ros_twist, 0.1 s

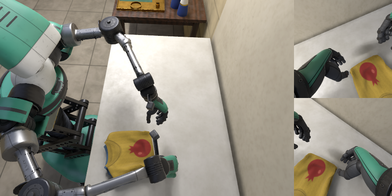R 585 -289 170, -35 21 -91, 93 20 -31, 29, tips 15 25 124, 21 68 125, 4 69 125, -13 69 122, -27 70 109. L 560 -112 166, -26 -30 -92, -95 -9 30, 29, tips 15 -25 124, 21 -68 125, 4 -69 125, -12 -69 121, -27 -71 109. Camera 528 -500 974, -1 53 -85, 100 4 2

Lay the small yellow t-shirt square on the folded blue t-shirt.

right_twist: {linear: {x: -0.014, y: -0.014, z: 0.008}, angular: {x: -0.06, y: -0.07, z: 0.00}}
right_gripper: {position: 0.032}
right_thumb: {thumb_x: -0.001, thumb_y: -0.031, thumb_z: 0.000}
right_index: {index_x: 0.000, index_y: 0.032, index_z: 0.000}
right_middle: {middle_x: 0.000, middle_y: 0.031, middle_z: 0.000}
right_ring: {ring_x: -0.003, ring_y: 0.038, ring_z: -0.002}
right_little: {little_x: -0.001, little_y: 0.039, little_z: 0.000}
left_twist: {linear: {x: -0.002, y: 0.021, z: 0.005}, angular: {x: 0.00, y: 0.00, z: 0.00}}
left_gripper: {position: 0.031}
left_thumb: {thumb_x: 0.004, thumb_y: 0.017, thumb_z: 0.004}
left_index: {index_x: 0.000, index_y: -0.031, index_z: 0.000}
left_middle: {middle_x: -0.001, middle_y: -0.014, middle_z: 0.002}
left_ring: {ring_x: 0.000, ring_y: -0.029, ring_z: 0.000}
left_little: {little_x: -0.001, little_y: -0.029, little_z: 0.000}
